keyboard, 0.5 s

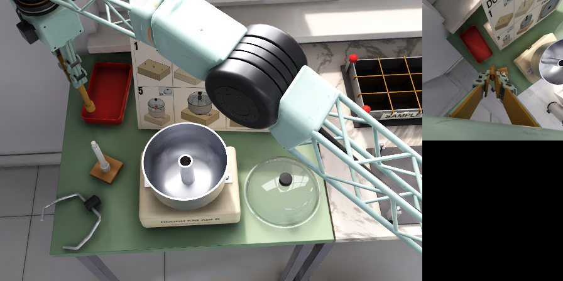R -340 891 667, 1 100 -1, 69 -1 -72, 14. Base. Camera 1206, -2 88 48, 100 2 0

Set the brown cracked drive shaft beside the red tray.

> a2 f115 w2 x14
